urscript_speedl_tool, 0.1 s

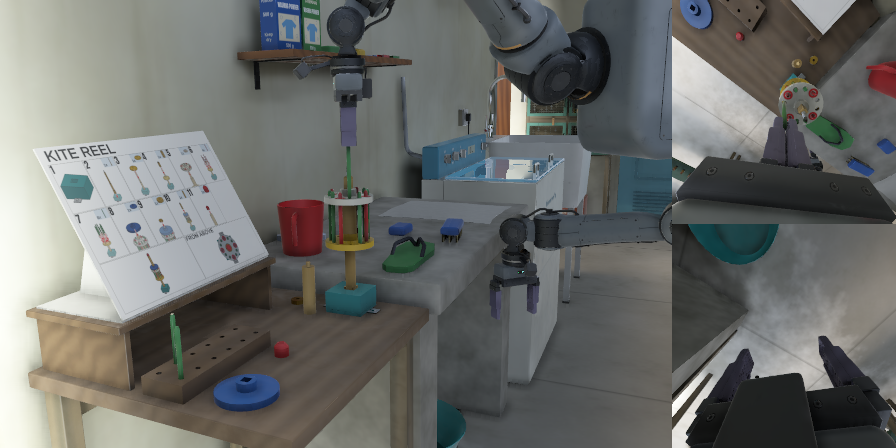R 432 549 1494, 0 100 0, 95 0 31, 94. L 22 90 1217, 0 100 -1, -5 1 100, 7. Base. Camera 1147, -1 21 98, 100 3 0

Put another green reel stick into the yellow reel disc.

speedl(in_tool([0.000, 0.000, 0.000, 0.00, 0.00, 0.00]), a=5) # right
rq_move(0) # right
speedl(in_tool([0.004, -0.003, 0.145, 0.00, 0.00, 0.00]), a=5) # left
rq_move(255) # left
set_base([0.000, 0.000, 0.00])
